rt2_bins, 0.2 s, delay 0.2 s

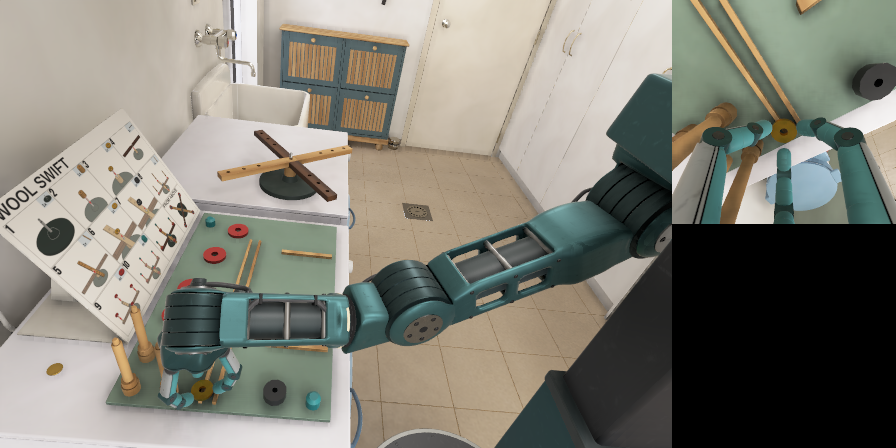R -28 591 38, 0 0 -100, -88 -48 0, 35, tips 0 -25 152, 22 13 152, -23 13 152. Base. Camera -372 438 621, 81 -5 -58, 2 -99 12

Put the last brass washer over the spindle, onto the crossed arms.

0 128 128 128 128 128 128 196 128 129 128 127 128 128 129 127 128 128 128 128
